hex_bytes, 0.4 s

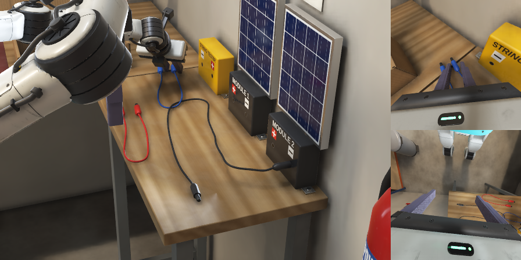R -145 482 917, 0 100 0, -27 0 96, 128. L -61 750 1622, 18 70 69, 97 0 -26, 30. Camera 767, 0 51 86, 100 -1 0

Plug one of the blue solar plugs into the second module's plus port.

800800800800800800000800800800800800800FFF
